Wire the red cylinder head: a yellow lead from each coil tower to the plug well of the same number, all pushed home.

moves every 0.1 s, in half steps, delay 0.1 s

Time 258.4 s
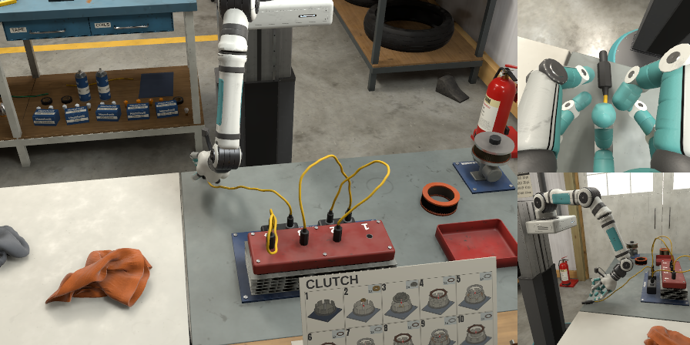C537 R458778616470569566577558474035t500469647i526492608m515520646r512483593l477493647e485646626

hold
hold
R502498501
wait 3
R497512512505494503500
R493526524508490506500
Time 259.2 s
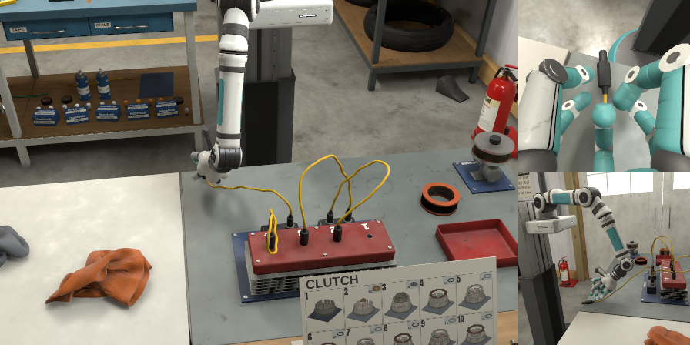C537 R458778615469569566577559475035t500469647i526492608m515520646r512483593l477493647e485646626

R491532528507492504500
R489528524
R490522522500498500500
R493516517
R495508511
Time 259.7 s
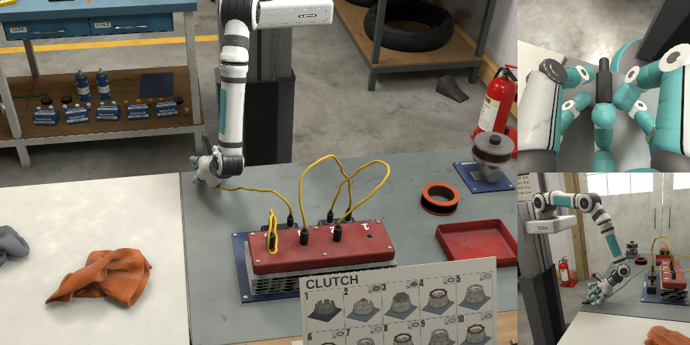C537 R455785622464565567576562481035t500469647i526492608m515520646r512483593l477493647e485653626

R498502503500500500500
hold
hold
hold
Rm493491500l510503500
hold
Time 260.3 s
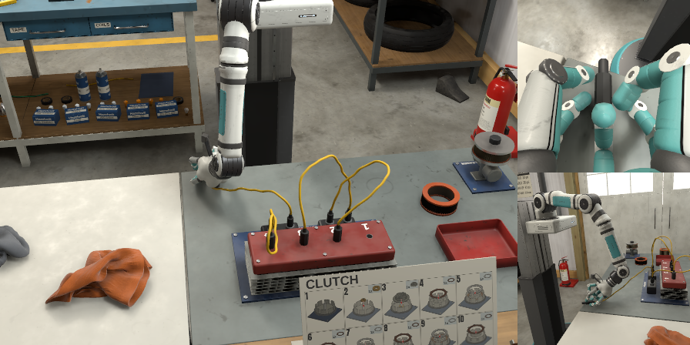C537 R455786622464565567576562481035t500469647i526492608m515520646r512483593l477493647e485654626

Rl510503500
Rm494491499l510504499
Rm493492499l510504499
Rl510505499
Rm491493498l510507498
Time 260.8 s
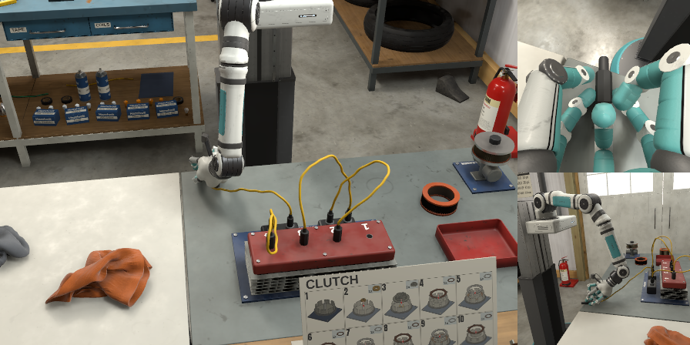C537 R455786622464565567576562481030t500469647i526492608m511513650r512483593l484493650e485654626

Rm488491495l513509495
hold
hold
R505482503
R515460503498500503500
R534442499491500513500
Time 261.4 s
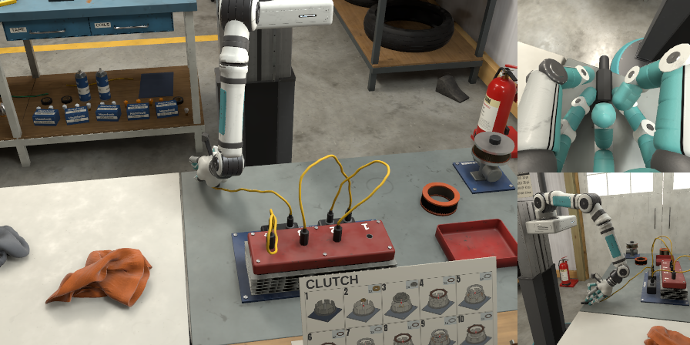C537 R456784622464565567576562481030t500469647i526492608m511513652r512483593l485494652e485653626

R558432495486498522500
R579428493480498527500
R593430490475498527500
R599438489473500526500
R601444485472500524500
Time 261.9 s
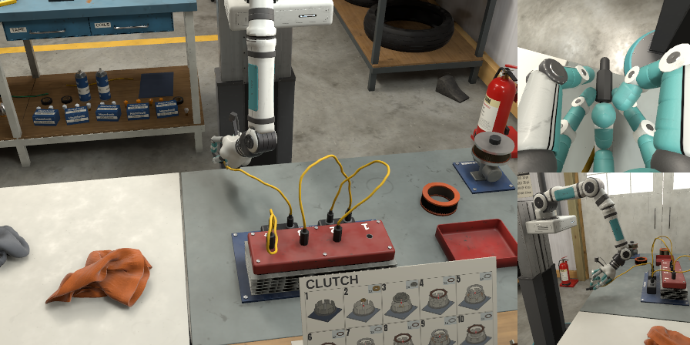C537 R472767620450566556564572472030t500469647i526492608m510514652r512483593l485494652e502632626

R602448484470500523500
R603452482470500521500
R603456479466500518500
R604460478466500516500
R605462476463500512500
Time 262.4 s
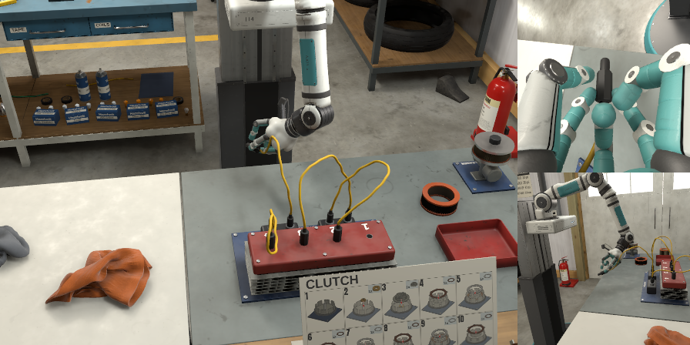C537 R501754614435568535548572450030t500469647i526492608m510514652r512483593l485494652e527619634

R604466473462502511500
R602468469460502510500
R601472466458500506500
R604474463458500501500
R602474462458502498500
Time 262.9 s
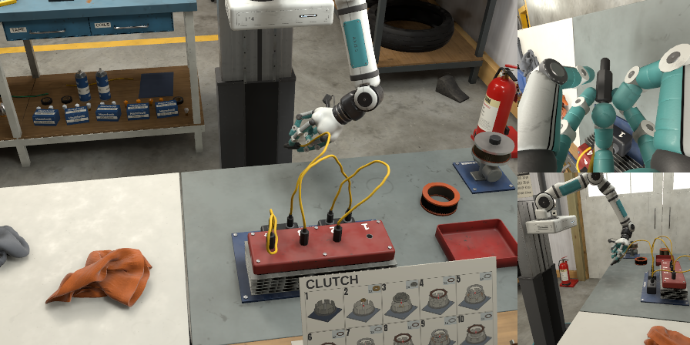C537 R530745605429569510542553426030t500469647i526492608m510514652r512483593l485494652e544615645

R598478457456502495500
R596482453453500491500
R595484448454500486500
R591486443454502482500
R581490436455502477500
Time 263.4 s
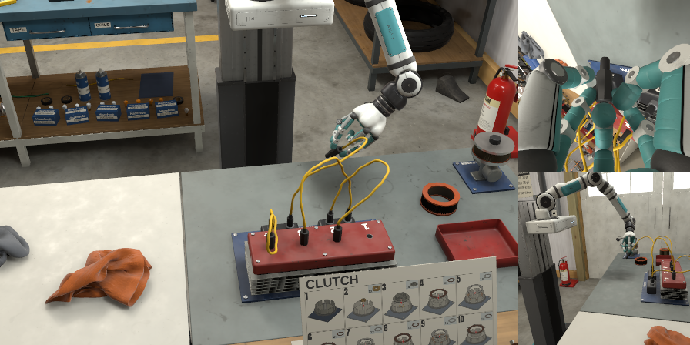C537 R558740592433572481542515411030t500469647i526492608m510514652r512483593l485494652e555616652

R571492432457502474500
R561496426461502469500
R549500415464502467500
R533504404467504463500
R514506396469504463500
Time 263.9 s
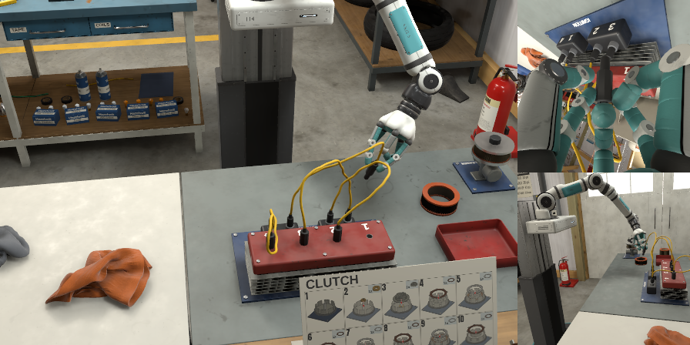C537 R579738571450574455537470412030t500469647i526492608m510514652r512483593l485494652e558621652

R493508392479502467500
R475510392486500474500
R463508401491500484500
R458506415
R462504434
